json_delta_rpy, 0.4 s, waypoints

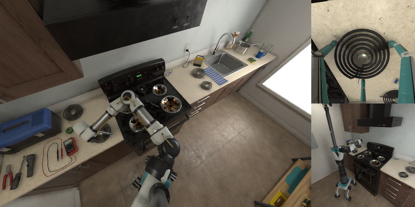R 625 -82 23, 16 -15 -98, 90 42 9, 175, tips 0 -98 198, 83 48 198, -85 49 198. Base. Head -60 56. Camera 39 -67 964, 27 -48 -83, -87 -50 0

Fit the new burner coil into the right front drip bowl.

{"arm": {"position": {"x": 0.7, "y": -0.6, "z": 44.1}, "grip": 0.95, "thumb": {"thumb_x": 0.0, "thumb_y": 21.8, "thumb_z": 5.7}, "index": {"index_x": -25.6, "index_y": -15.1, "index_z": 6.7}, "middle": {"middle_x": 27.0, "middle_y": -17.0, "middle_z": 8.0}}, "base": {"forward": 0.0, "left": -0.2, "turn_left": 0.0}}
